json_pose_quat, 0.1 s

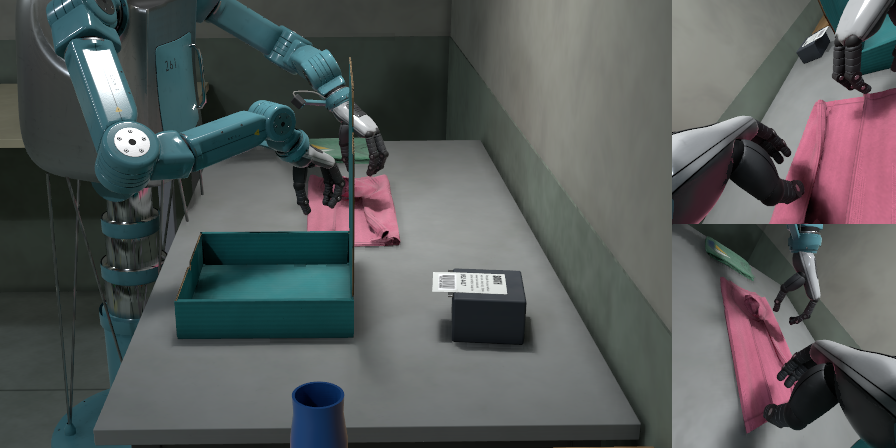R 439 -107 81, 4 5 -100, 61 79 7, 37, tips 15 21 124, 21 73 125, 4 73 125. L 491 83 99, 3 -1 -100, -92 40 -3, 37, tips 15 -21 124, 21 -73 125, 4 -73 125. Base. Camera 819 -1784 681, -19 92 -35, 98 20 -1
{"right": {"position": [0.439, -0.107, 0.081], "rotation": [0.010, 0.324, 0.945, 0.031], "gripper": 0.037, "thumb": [0.015, 0.021, 0.124], "index": [0.021, 0.073, 0.125], "middle": [0.004, 0.073, 0.125]}, "left": {"position": [0.491, 0.083, 0.099], "rotation": [0.010, -0.547, 0.837, -0.013], "gripper": 0.037, "thumb": [0.015, -0.021, 0.124], "index": [0.021, -0.073, 0.125], "middle": [0.004, -0.073, 0.125]}, "base": [0.000, 0.000, 0.000]}

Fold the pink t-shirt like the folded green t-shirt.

{"right": {"position": [0.439, -0.108, 0.077], "rotation": [0.009, 0.274, 0.961, 0.031], "gripper": 0.039, "thumb": [0.015, 0.020, 0.124], "index": [0.021, 0.074, 0.125], "middle": [0.004, 0.074, 0.125]}, "left": {"position": [0.505, 0.064, 0.098], "rotation": [0.011, -0.496, 0.868, -0.018], "gripper": 0.039, "thumb": [0.015, -0.020, 0.124], "middle": [0.004, -0.074, 0.125]}}
